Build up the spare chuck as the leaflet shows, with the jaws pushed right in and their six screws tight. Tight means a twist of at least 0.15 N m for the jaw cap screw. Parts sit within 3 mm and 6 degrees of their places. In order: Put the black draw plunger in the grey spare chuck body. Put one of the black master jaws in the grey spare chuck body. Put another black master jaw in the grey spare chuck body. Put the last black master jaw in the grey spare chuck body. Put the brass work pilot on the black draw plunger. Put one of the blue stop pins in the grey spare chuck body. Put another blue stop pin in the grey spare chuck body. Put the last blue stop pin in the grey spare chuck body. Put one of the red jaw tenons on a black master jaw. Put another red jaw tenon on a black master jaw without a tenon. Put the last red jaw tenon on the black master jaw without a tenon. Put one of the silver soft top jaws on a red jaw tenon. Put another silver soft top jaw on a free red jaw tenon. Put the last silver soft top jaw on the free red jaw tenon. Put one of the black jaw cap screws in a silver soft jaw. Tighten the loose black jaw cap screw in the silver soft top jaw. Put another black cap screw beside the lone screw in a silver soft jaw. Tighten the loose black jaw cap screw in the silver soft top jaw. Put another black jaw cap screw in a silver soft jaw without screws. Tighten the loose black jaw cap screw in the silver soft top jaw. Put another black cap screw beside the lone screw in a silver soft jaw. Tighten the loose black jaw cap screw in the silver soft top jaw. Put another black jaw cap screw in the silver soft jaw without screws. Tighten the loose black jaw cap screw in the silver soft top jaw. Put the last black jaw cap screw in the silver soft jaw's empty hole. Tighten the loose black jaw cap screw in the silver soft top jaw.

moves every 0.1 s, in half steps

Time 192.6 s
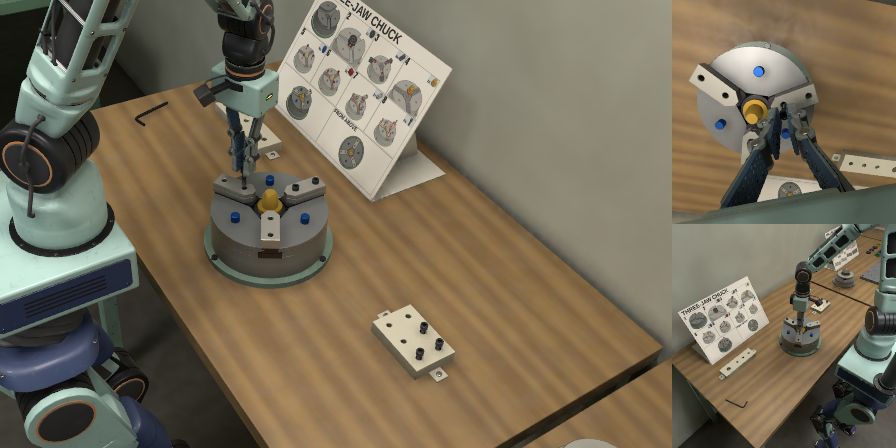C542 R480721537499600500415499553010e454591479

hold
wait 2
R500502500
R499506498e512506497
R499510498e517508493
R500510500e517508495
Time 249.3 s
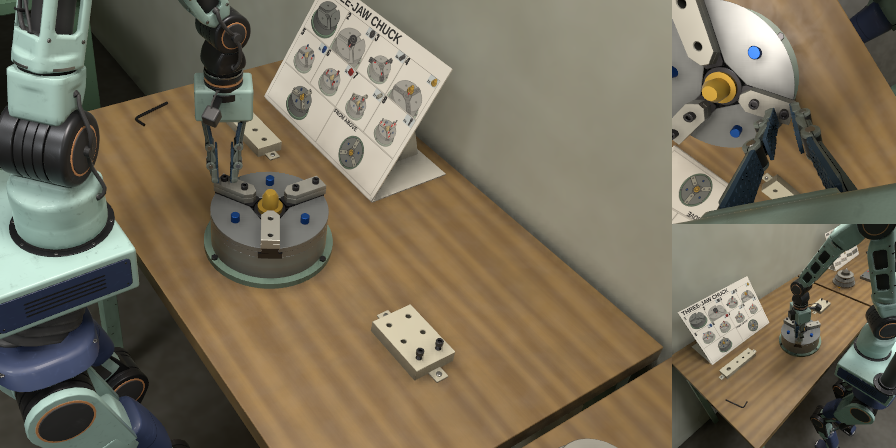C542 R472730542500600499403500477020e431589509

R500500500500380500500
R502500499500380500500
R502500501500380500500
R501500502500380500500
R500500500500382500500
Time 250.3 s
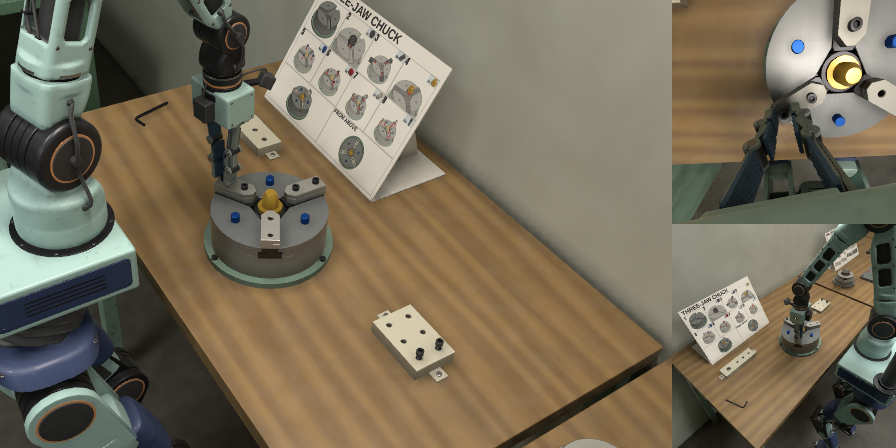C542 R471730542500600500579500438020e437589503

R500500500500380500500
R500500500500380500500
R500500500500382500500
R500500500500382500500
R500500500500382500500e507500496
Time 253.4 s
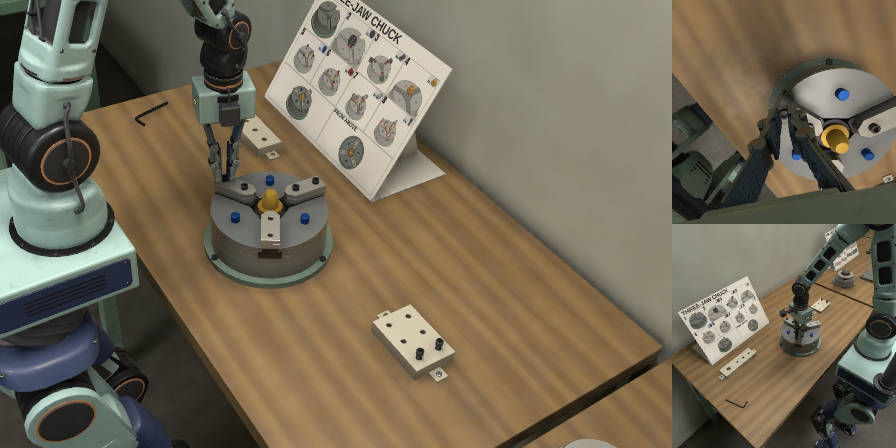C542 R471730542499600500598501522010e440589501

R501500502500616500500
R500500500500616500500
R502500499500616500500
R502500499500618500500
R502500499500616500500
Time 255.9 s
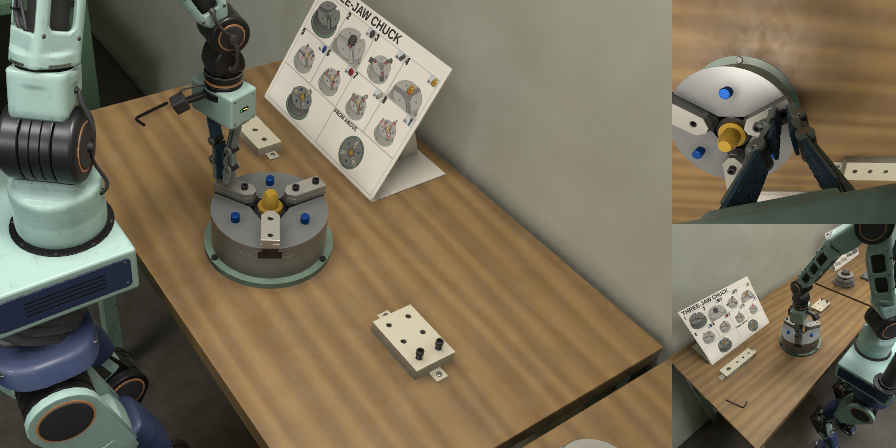C542 R471730542499600500424500565011e426590514

R500500500500506500500
R500500500500506500500
R500500500500506500500
R500500500500506500500
hold
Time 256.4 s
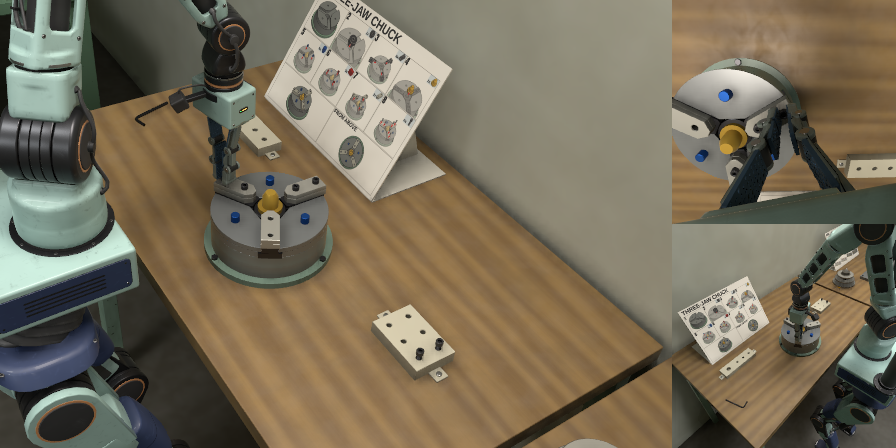C542 R471730542499600500427500568011e426590514

hold
R500500500500502500514
R500500500500502500509
hold
hold
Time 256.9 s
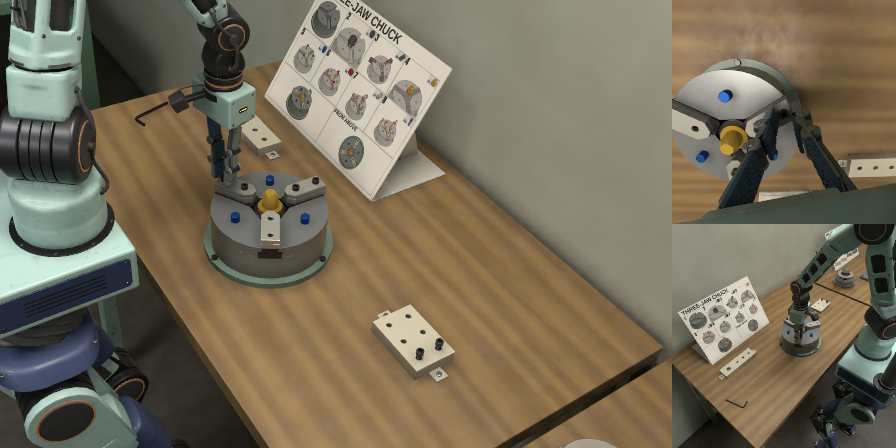C542 R471730542499600500428500569020e426590514

R501496498500498500500
R508480492500492500500
R519462480500482500500
R546460458500462500500
R571470434498444501507
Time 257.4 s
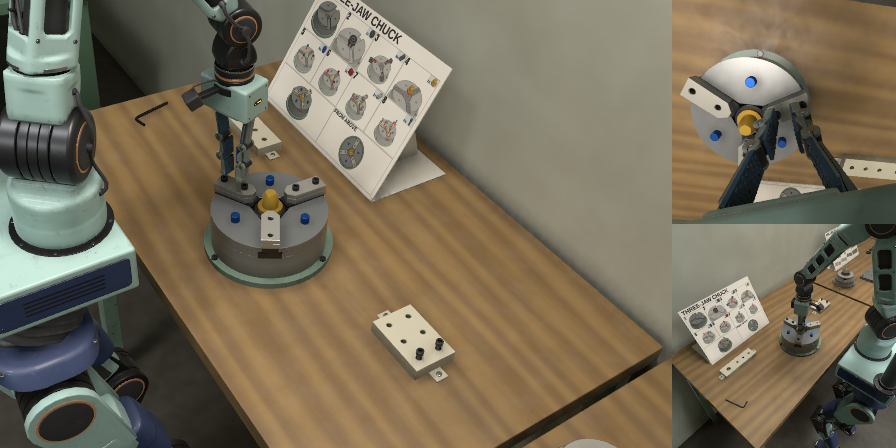C542 R478723535499600500415500552020e427588506

R586482422498432501500
R589486419500424500500
R591492416499418498500
R593496416498414499500
R593498416498410499500
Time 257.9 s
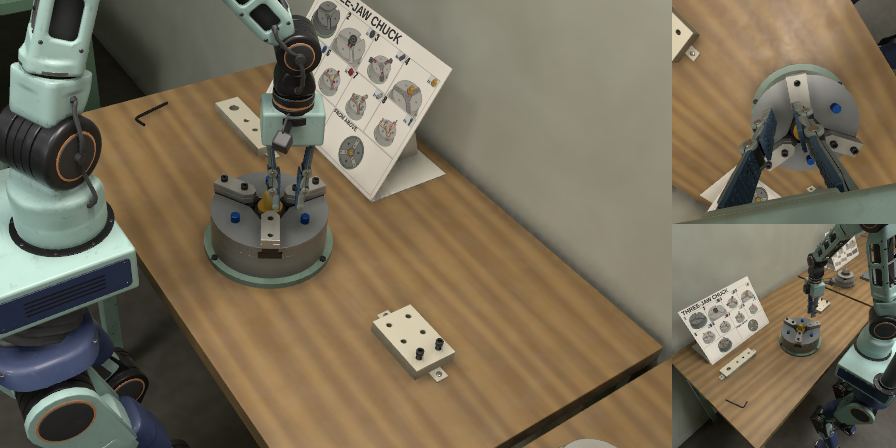C542 R503720513499600500402499480027e439589503

R593498416499408498500
R591500416499408498500
R591502416499406498500
R593506416499406498500
R593510416499406498500
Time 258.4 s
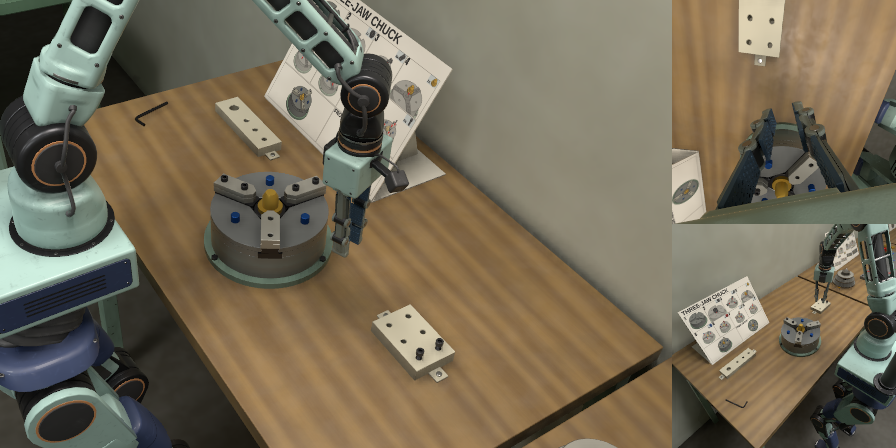C542 R528721490500600501451500413027e458595499

R591516416499408498500
R589522419499412498500
R587534419499416498500
R581546425499422498500
R568564437499428498500
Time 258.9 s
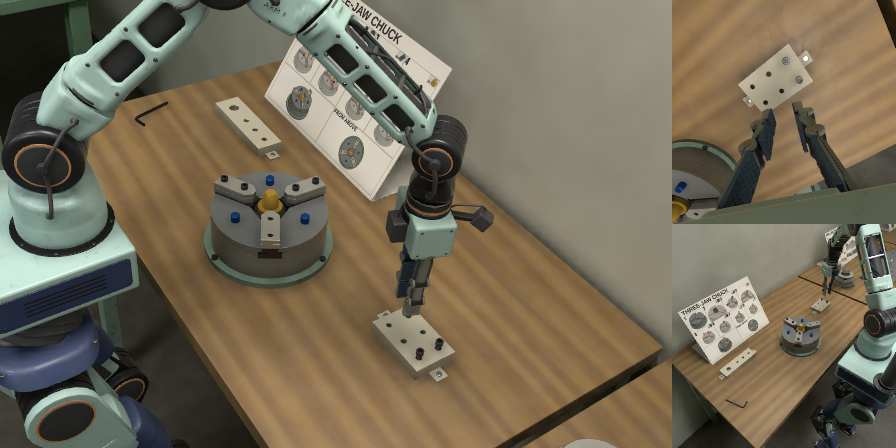C542 R551730468499600501527501404027e480608486

R553576452499438498500
R532572472499456496500
R512554490499472496500
R502528501499486496500
R501510504499496498500
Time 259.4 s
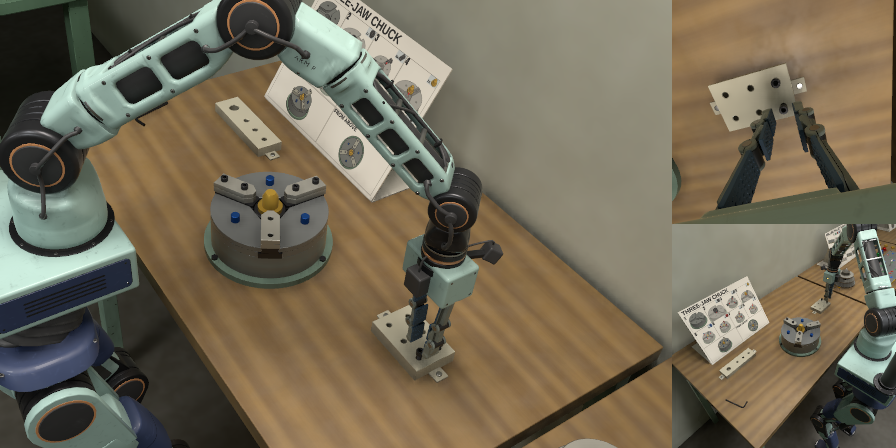C542 R557744463500600501555501416027e490619479

hold
hold
R500508500500500500503
R500518500500500500493
R500522500
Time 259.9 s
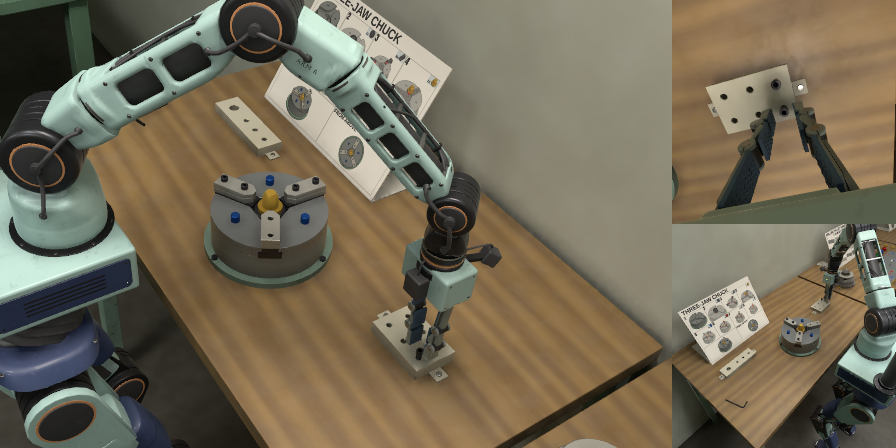C542 R557746463500600501555501417024e491620479

R498518501
hold
R500502500
hold
R500500500500500500480
R500500500
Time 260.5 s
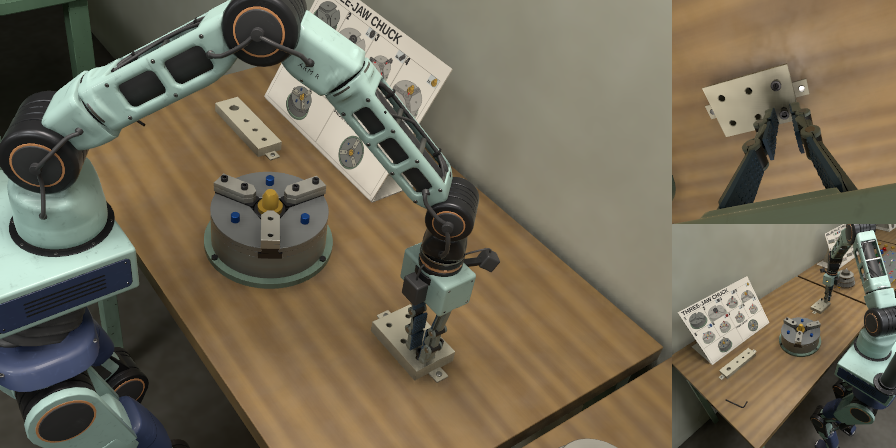C542 R556748463500600501555501416018e492621478

hold
hold
hold
hold
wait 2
R500476500
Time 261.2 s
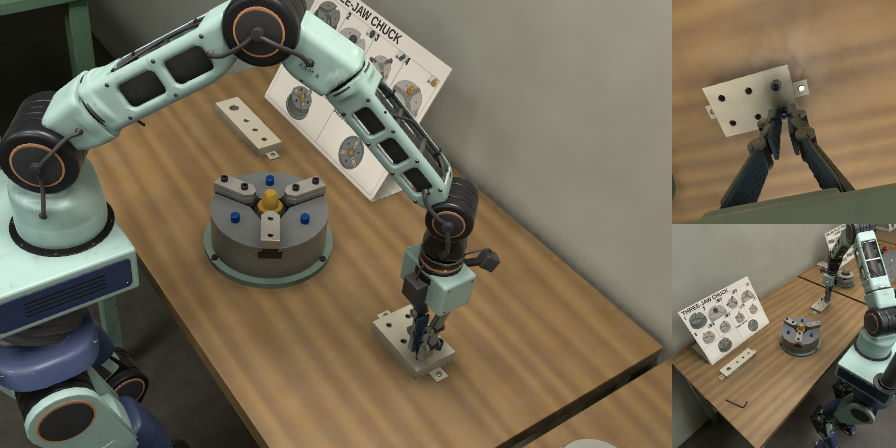C542 R556748463500600501555501416010e492621478

R500450500500494500500
R493422506500468500500e466458503
R485408513500438500500
R468406528500416500500
R453418540501406502500
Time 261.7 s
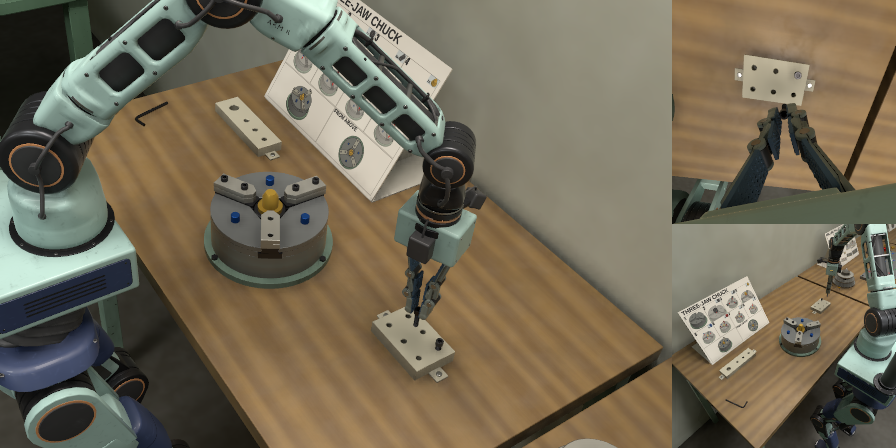C542 R551726468501600501589500454010e481609478

R441436550499404502500
R437454555499404502500
R433468558501402502500
R433480558501402502500
R433488558501402502500
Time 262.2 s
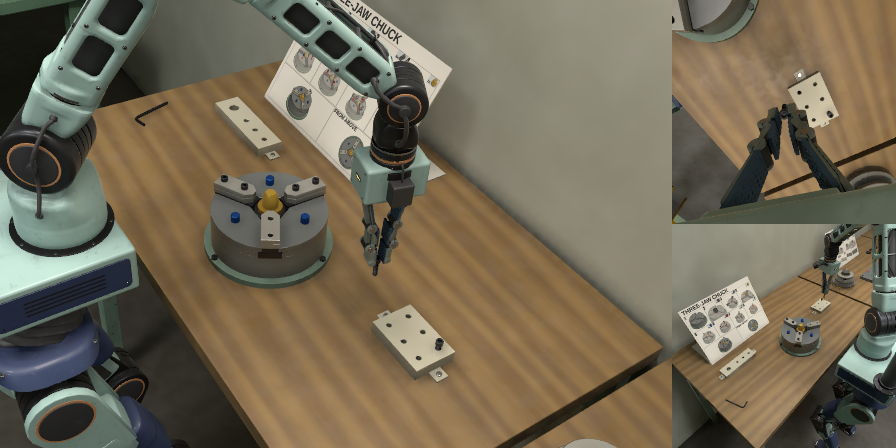C542 R534716483500600500591500541010e464596478

R432492561501402502500
R432496561501402502500
R433498558501404502500
R431500559501402502500
R428502562501402502500
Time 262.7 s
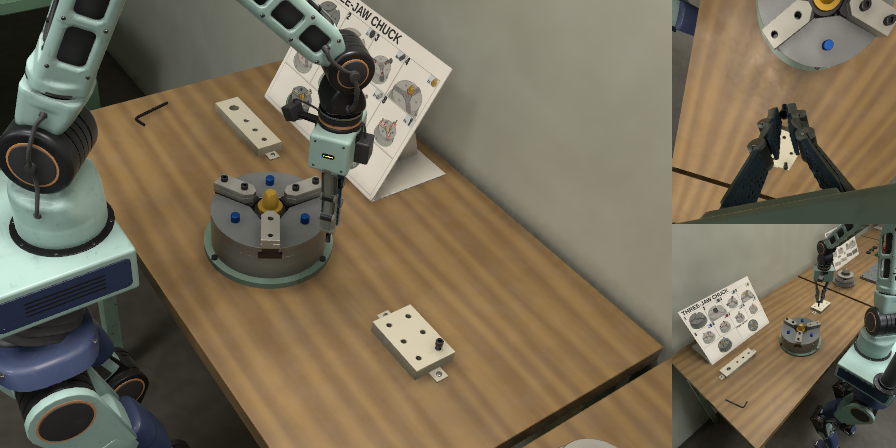C542 R515715499499600500522501598010e451590479

R428504562501404502500
R426506562501406502500
R439508550501428502500e481494491
R453508540502446501500e500500469
R464510533502456501500e513506459
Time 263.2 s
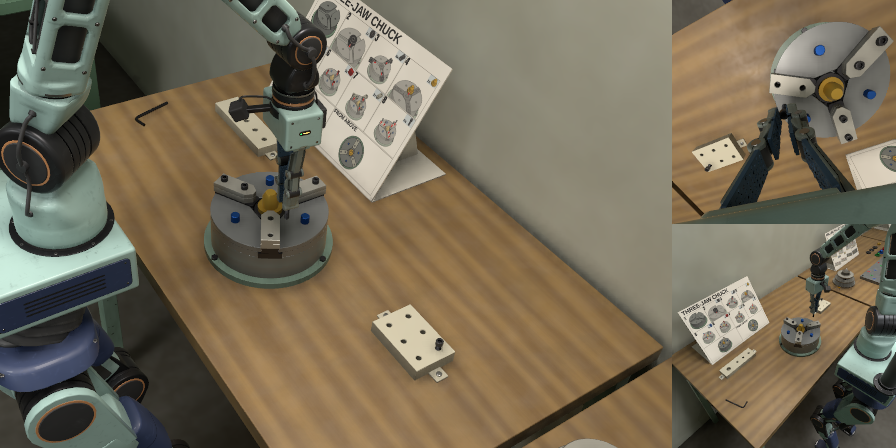C542 R499717513499600499454500589010e445588479

R466510533502460501500e518508462
R471516529500466500500e523510473
R477522521500472500500e526510482
R487516512502484501500
R495506504502494501500
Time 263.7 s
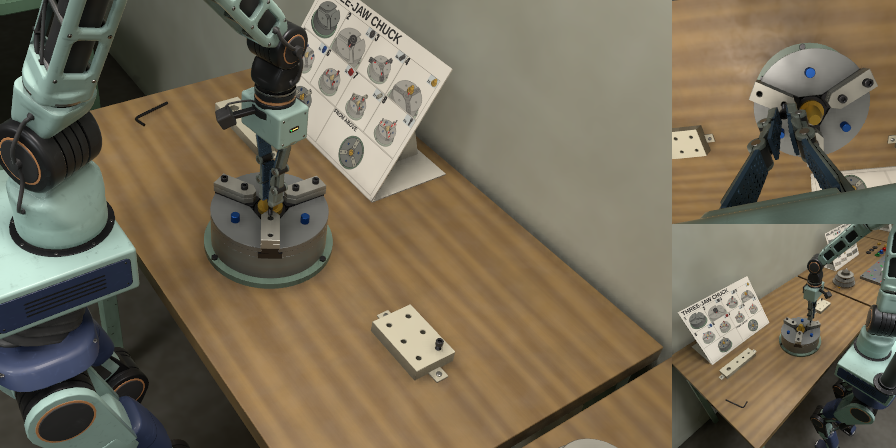C542 R493721518499600500433500574010e450590472

R500500500
hold
hold
R500504500
R500508500e512506492
R500510500e517508487
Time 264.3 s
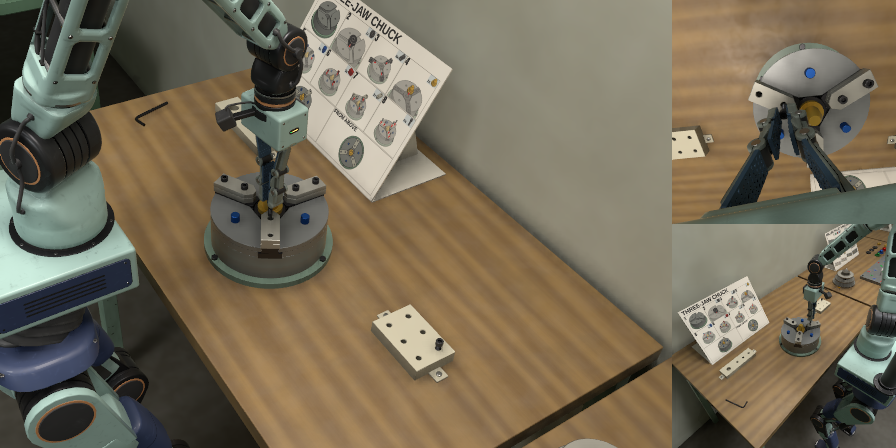C542 R493722518499600500433500574010e451591471

R500510500e515508487
R500510500e514508490
R500510500e516508489
R500510500e516508489
R500510500e514508490
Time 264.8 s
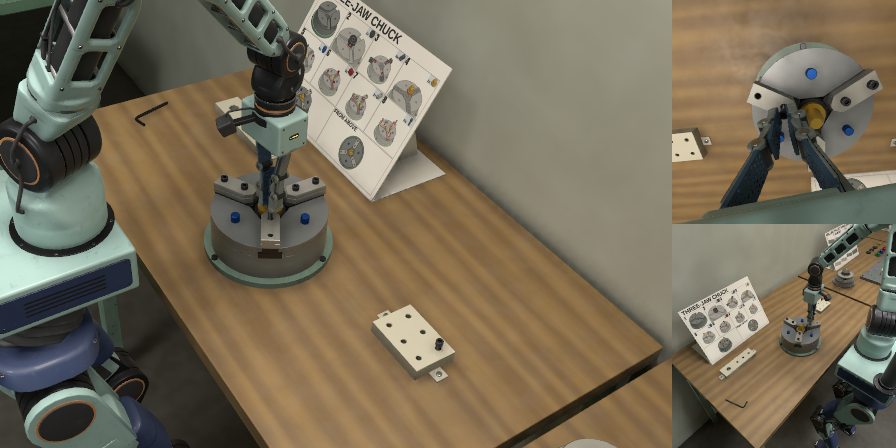C542 R493724518499600500433499574010e456593468

R500510500e514508492
R500510500e514508492
R500510500e516508489
R500510500e514508490
R499510498e511506495
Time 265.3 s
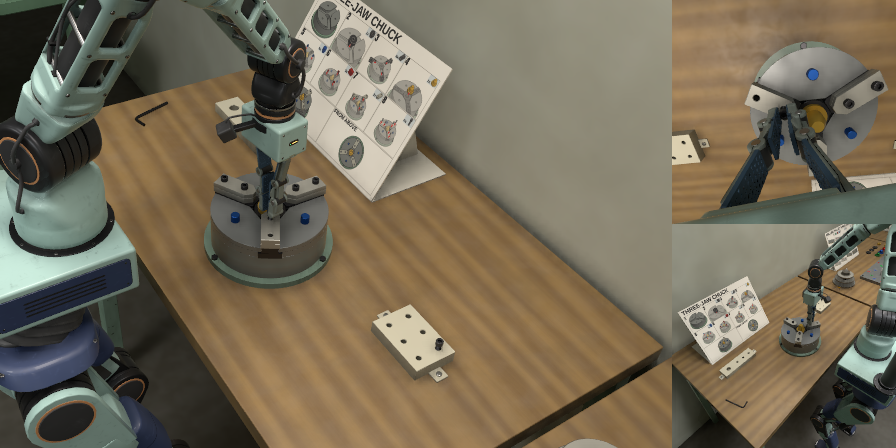C542 R493727518499600500433499574010e460595466

R500510500
R500508500
R500508500
hold
hold
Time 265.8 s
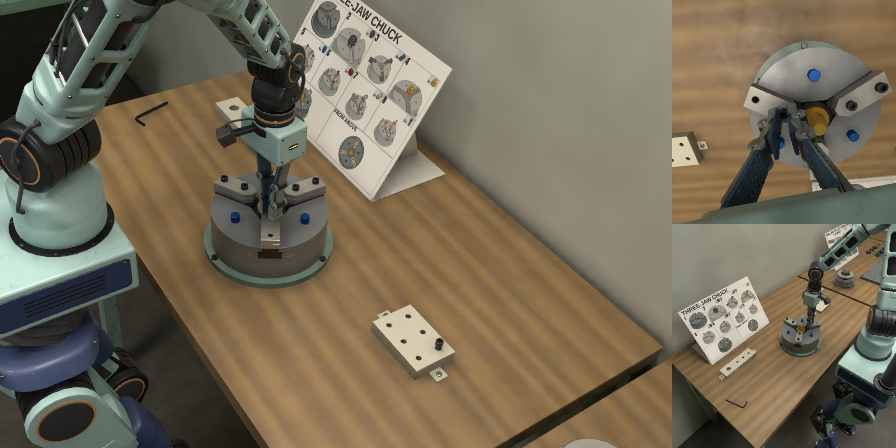C542 R493729518499600500433500574010e461596466

R500502500500532500500
R500500500500568500500
R498500501498594501500
R498500501498612501500
R500500500500618500500
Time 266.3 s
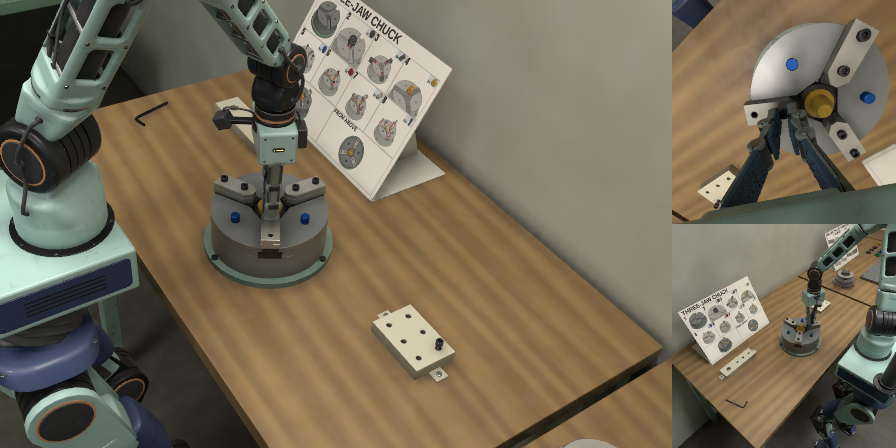C542 R493729518499600500492500600010e457593473

R500500500500618500500
R500500500498618501500
R498500501498618501500
R498500501500618500500
R500500500500616500500
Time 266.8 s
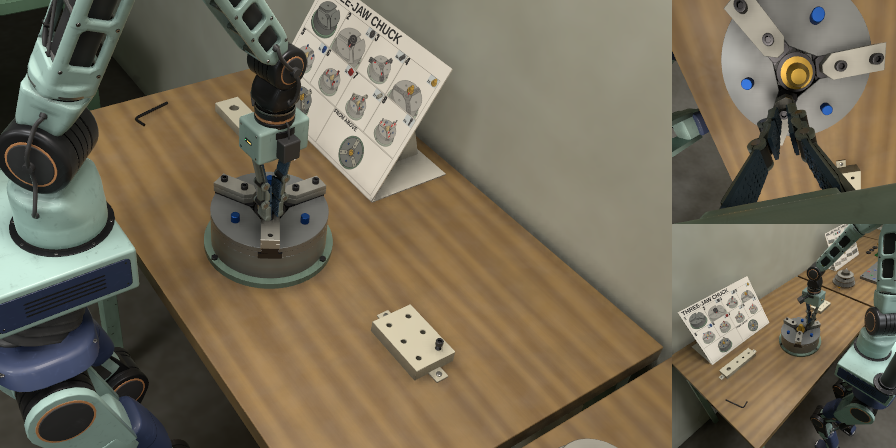C542 R493729518499600501586500551010e452591481

R500500500500616500500
R500500500500618500500
R500500500500620500500
R500500500500620500500
R500500500500620500500
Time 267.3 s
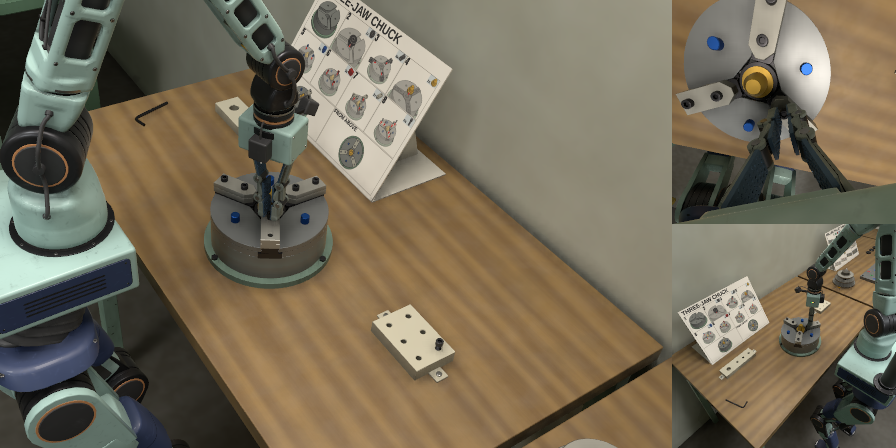C542 R493729518500600500584500445010e449590487

R500500500500616500500
R500500500500618500500
R500500500500618500500
R500500500500620500500
R500500500500618500500
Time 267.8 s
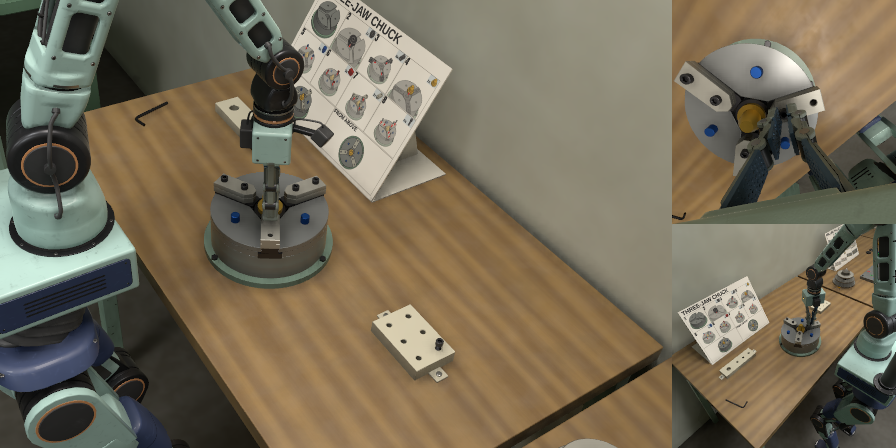C542 R493729518500600500489500401010e447589492

R500500500500618500500e496500507
R500500500500616500500
R500500500500618500500
R500500500500618500500
R500500500500618500500
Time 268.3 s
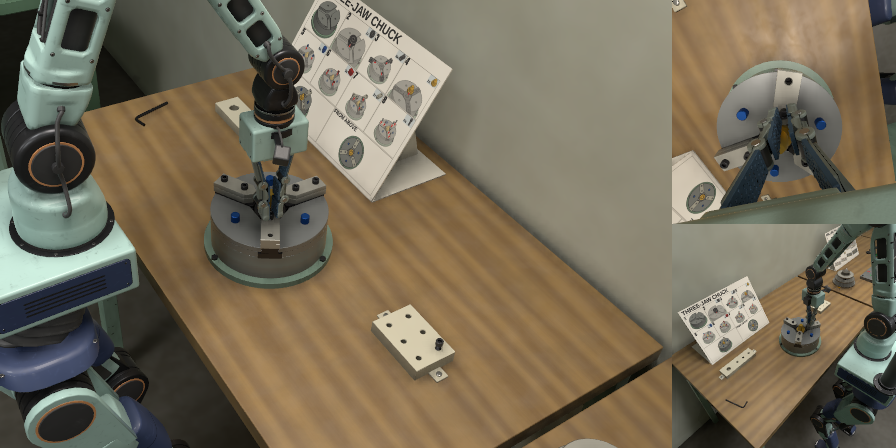C542 R493729518499600499406499466010e446589495

R500500500500618500500
R500500500499618498500
R500500500499618498500
R500500500500618500500
R500500500500612500500
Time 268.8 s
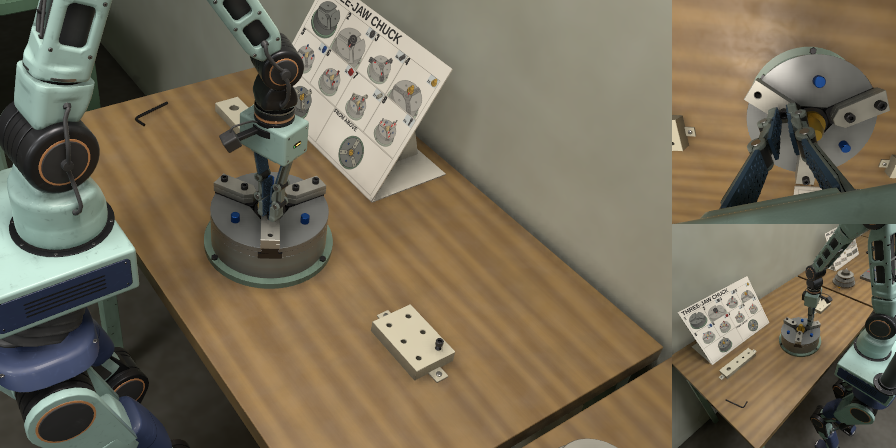C542 R493729518499600500428500569010e444590499

R500500500500586500500e490502524
R500500500500556500514e482504540
R500500500500532500509e482506538
hold
hold
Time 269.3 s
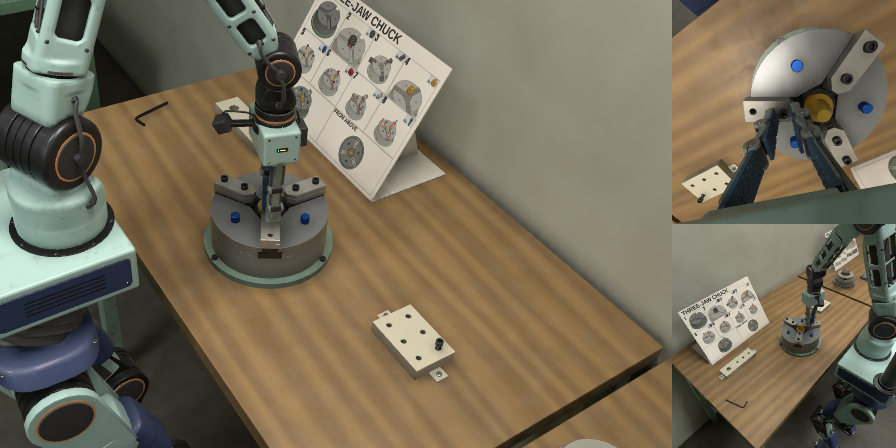C542 R493729518499600500469499595020e440590506

hold
R498500501498476501500e498500507
R498500501500444500500
R500500500500414500500
R501500498500394500500
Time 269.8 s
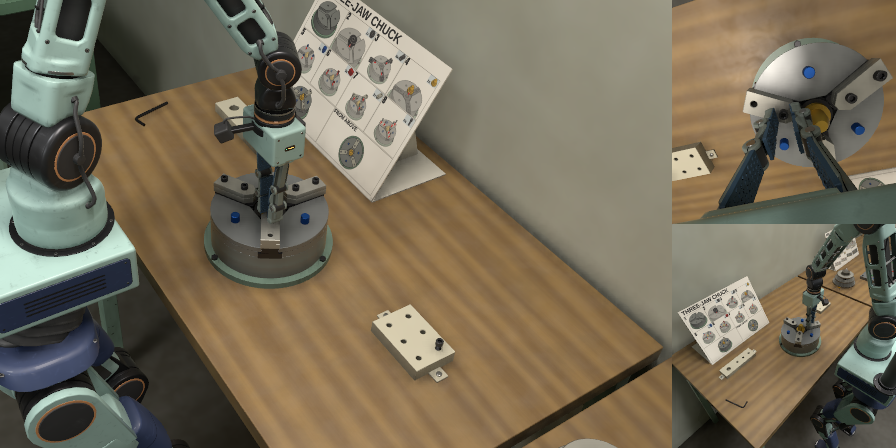C542 R493729518499600500436500577020e441590505

R502500499500384500500
R500500500500382500500
R500500500500380500500
R500500500500382500500
R500500500500382500500
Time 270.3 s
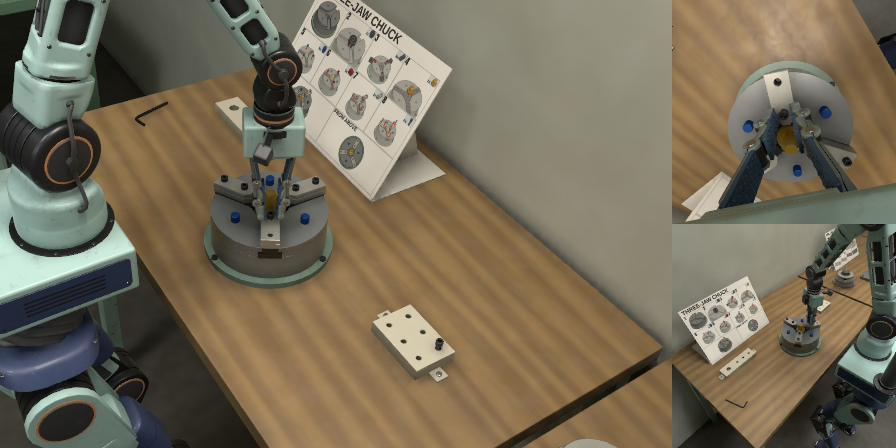C542 R493729518500600499403500477020e443590501

R500500500500382500500
R500500500500380500500
R501500502501380502500
R502500501501382502500
R502500499500384500500
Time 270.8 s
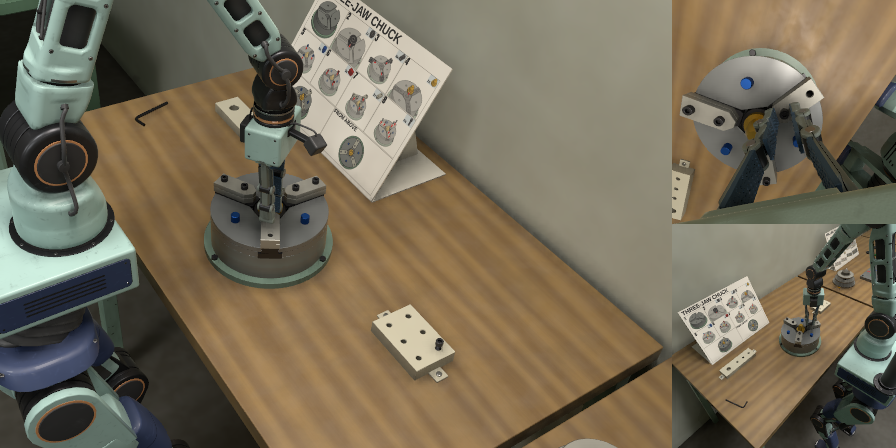C542 R493729518500600500478500402020e445589496

R500500500500382500500
R498500501500380500500
R500500500500380500500
R500500500500382500500
R501500502500380500500
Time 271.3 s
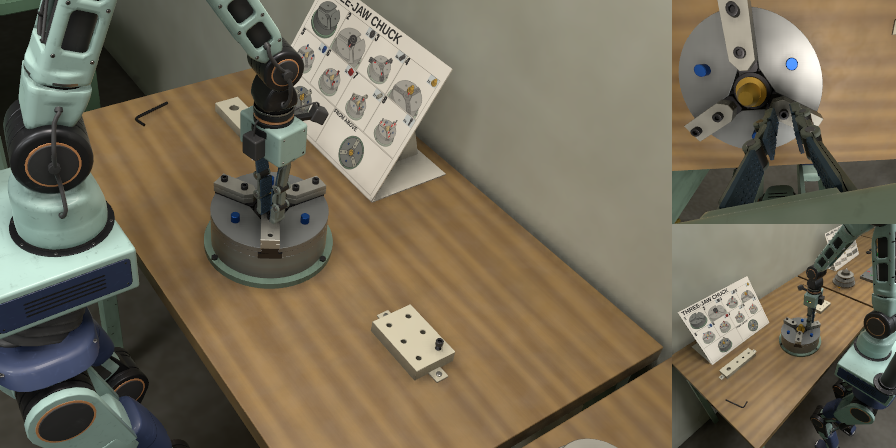C542 R493729518500600500578500437020e447589492

R498500501500380500500
R498500501500380500500
R500500500500380500500
R500500500500380500500
R499500498500380500500
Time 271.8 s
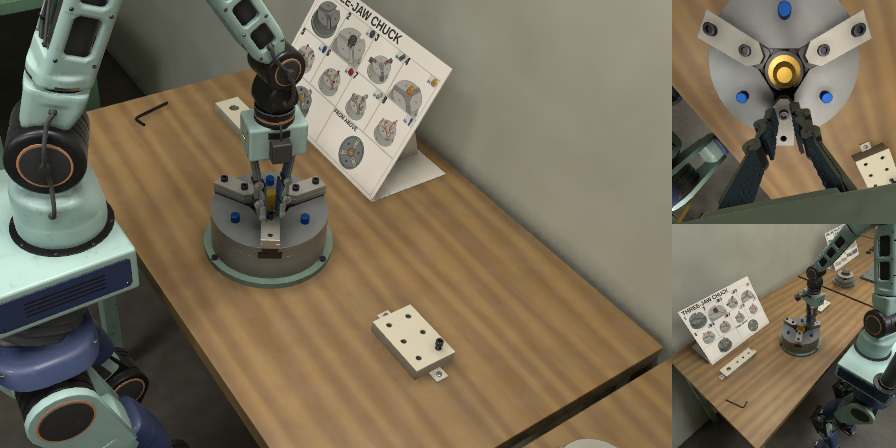C542 R493729518499600501591500542020e449590488

R498500499500380500500
R500500500500382500500
R500500500500382500500
R500500500500382500500
R500500500500404500500
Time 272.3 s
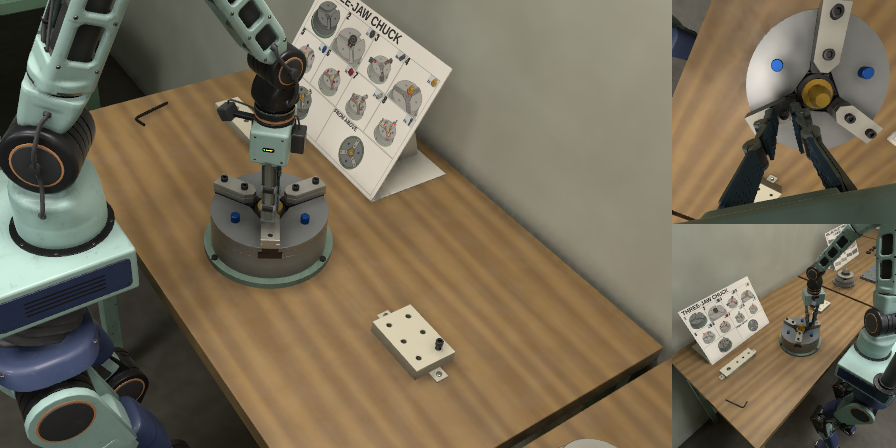C542 R493729518499600500501500600020e451590484

R500500500500434500480
R500500500500464500500
R500500500500486500500
hold
hold
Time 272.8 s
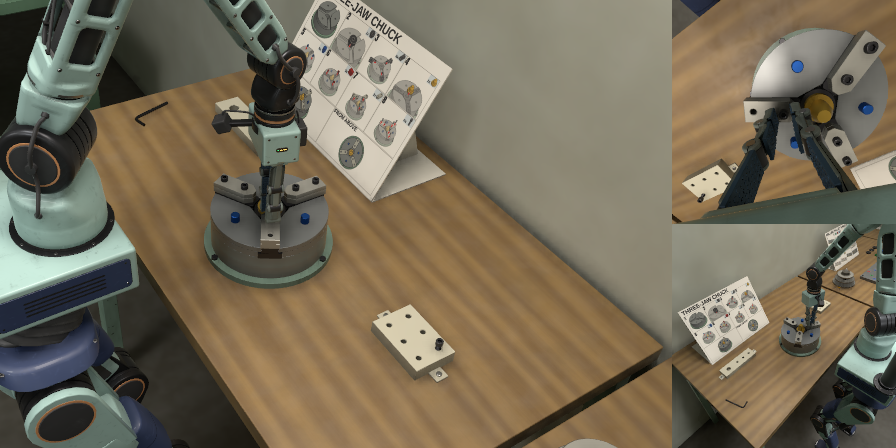C542 R493729518499600500469500595020e452591482

hold
hold
hold
hold
hold
R500500500500532500500
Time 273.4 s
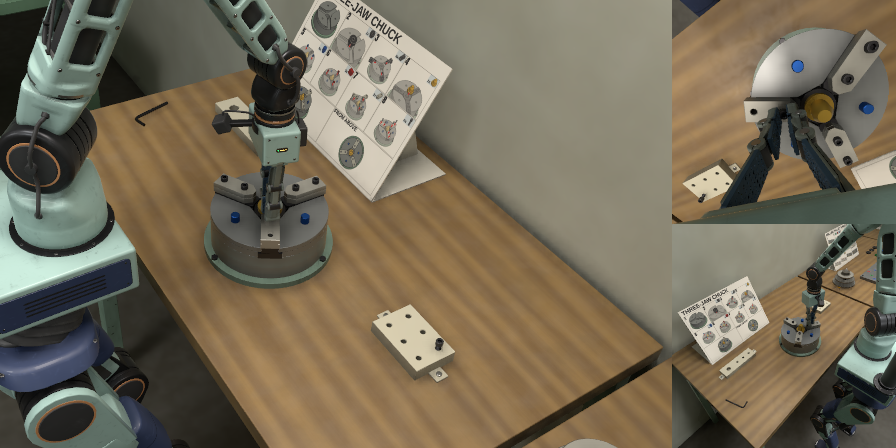C542 R493729518499600500469500595010e452591482

R500500500500568500500
R500500500500596500500
R500500500500610500500
R500500500500618500500
R500500500500620500500
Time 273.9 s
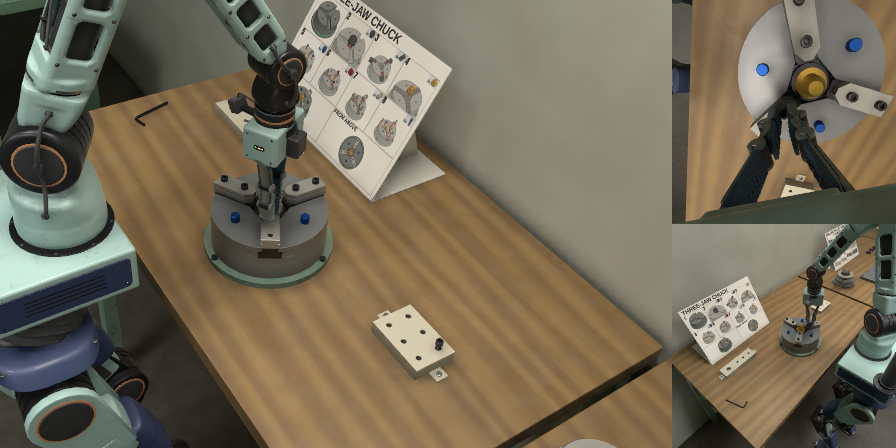C542 R493729518499600500553500585010e450590486

R501500502500620500500
R501500502500618500500
R501500502500618500500
R500500500500618500500
R500500500500620500500
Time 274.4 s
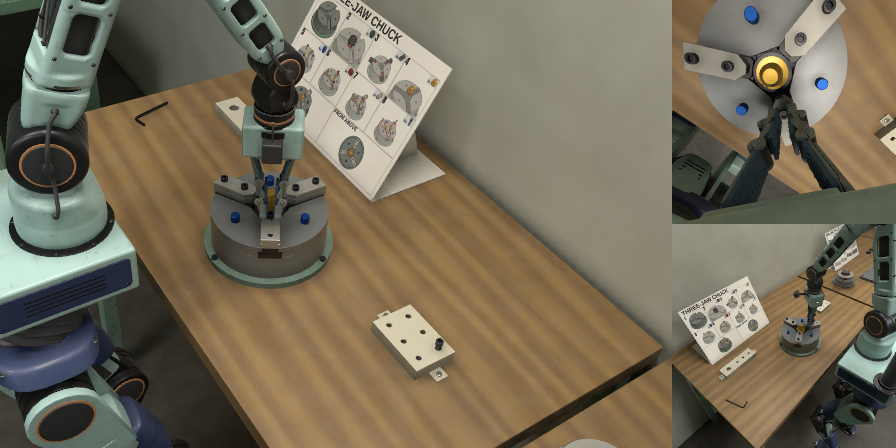C542 R493729518500600500599500489010e448589491

R500500500500620500500
R500500500500618500500
R500500500500618500500
R500500500500620500500
R500500500500618500500
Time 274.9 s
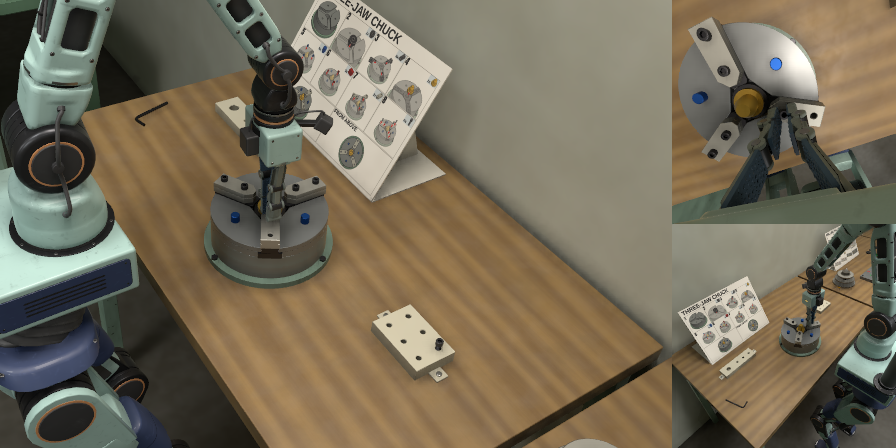C542 R493729518500600500533500406010e446589495

R500500500500618500500
R500500500500618500500
R500500500500618500500
R500500500500620500500
R500500500500620500500
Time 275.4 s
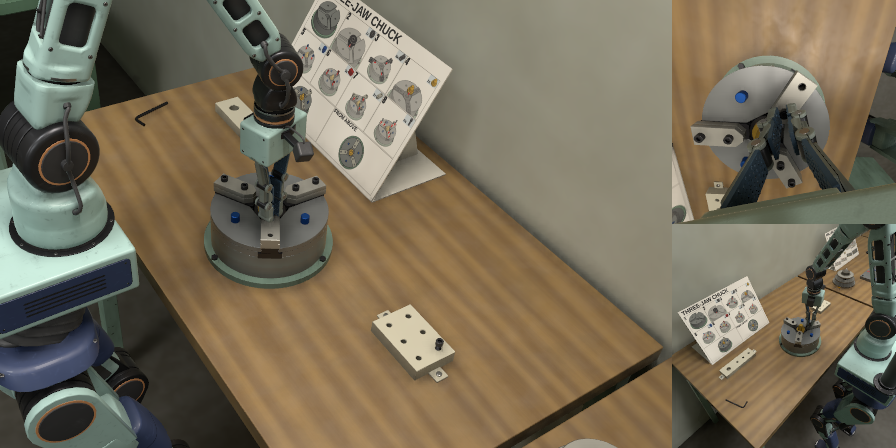C542 R493729518500600500429499429010e444589499

R500500500500618500500
R500500500500618500500
R500500500500618500500
R500500500499618498500e494502510
R500500500499620498500
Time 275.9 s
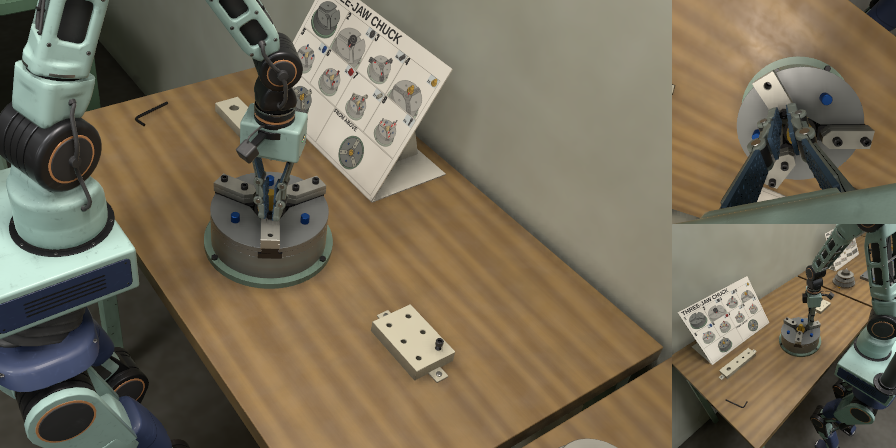C542 R493729518499600499405500532010e442590503

R500500500500620500500
R500500500500616500500
R500500500500590500500
R498500501500558500514e489504522
R498500501500528500509
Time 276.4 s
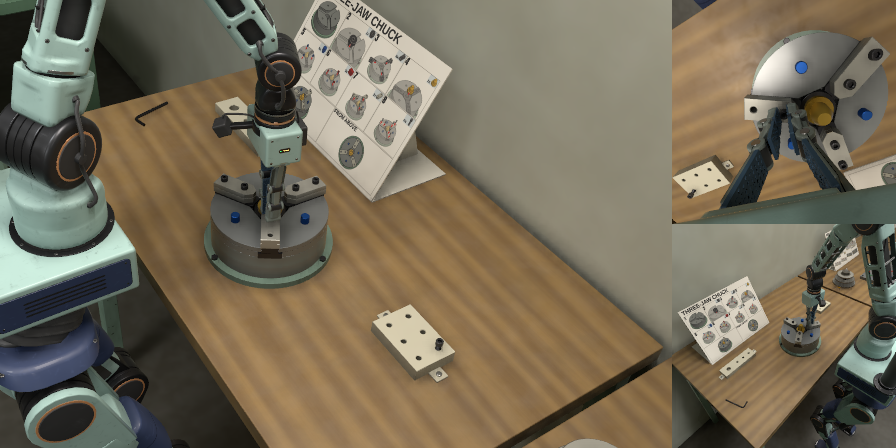C542 R493729518499600500465500594014e440591508

hold
hold
R502500499500494500500
R500500500500468500500
R499500498500436500500
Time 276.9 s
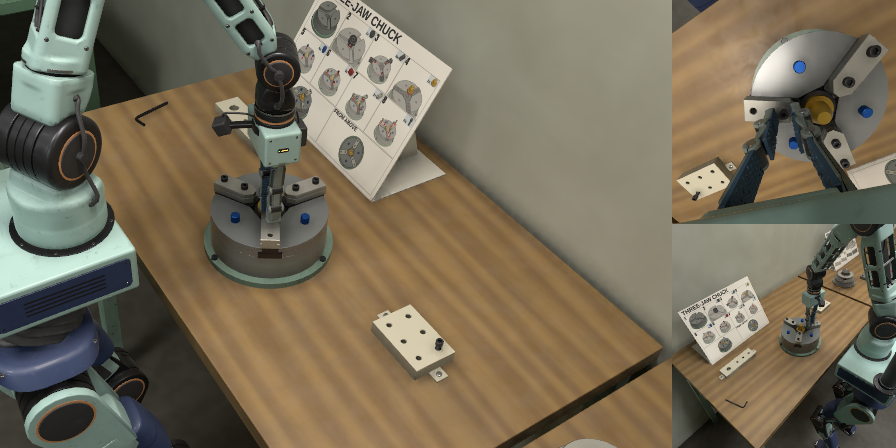C542 R493729518499600500460500592020e440591508

R499500498500406500500
R502500499500390500500
R502500499500382500500
R500500500500382500500
R500500500500382500500
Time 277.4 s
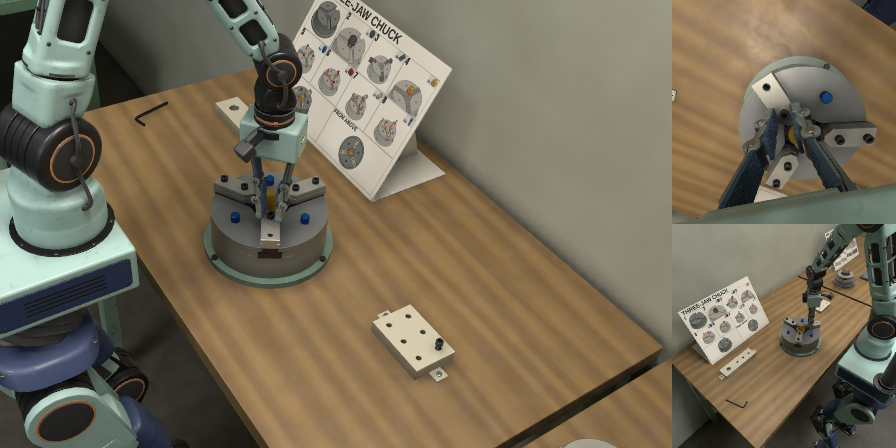C542 R493729518499600499401499515020e442590503

R500500500500382500500
R500500500500380500500
R500500500500380500500
R501500502500380500500
R501500502500380500500
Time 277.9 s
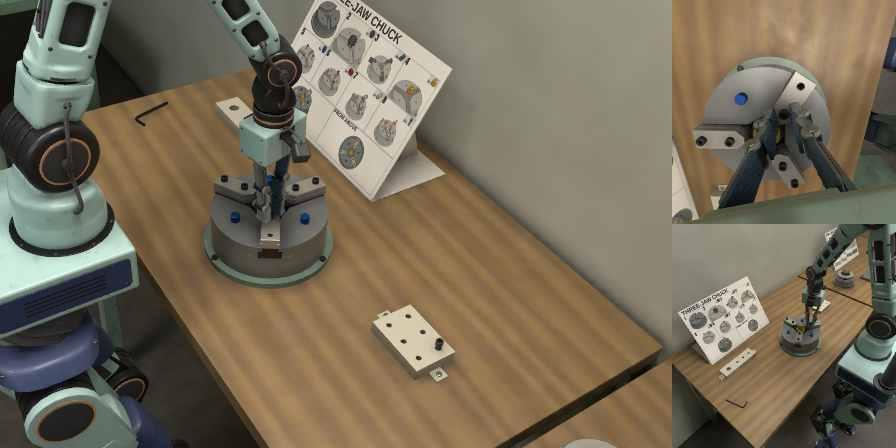C542 R493729518500600500444500417020e444589498

R500500500500384500500
R502500499500382500500
R502500499500380500500
R501500502500380500500
R498500501500382500500
